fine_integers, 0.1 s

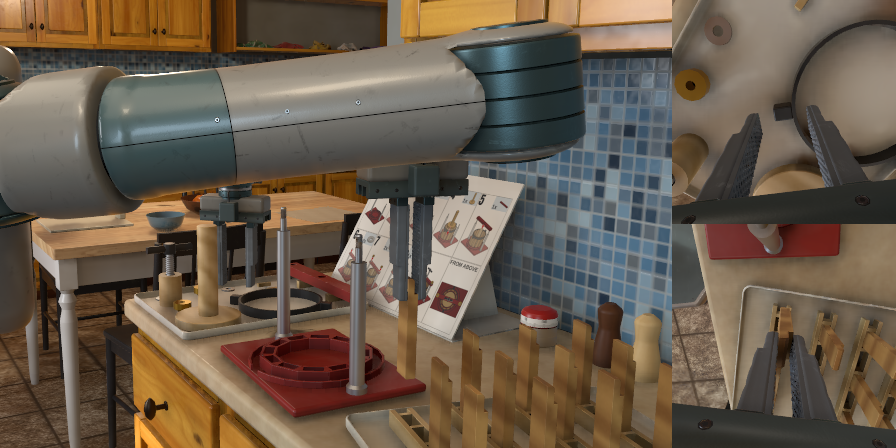R 551 -189 187, 0 0 -100, 97 -24 0, 13. L 596 433 54, 0 0 -100, 70 -71 0, 46. Base. Camera -26 -955 443, 51 84 -18, 85 -52 1
55061,-18885,18739,24732,19359,29,1300,59610,43286,5429,-29046,-11966,-56,4627,0,0,0

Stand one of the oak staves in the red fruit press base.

57855,-11828,21745,24219,20002,8,40,59688,43319,5359,-29052,-11968,-41,4627,6,-1,-1
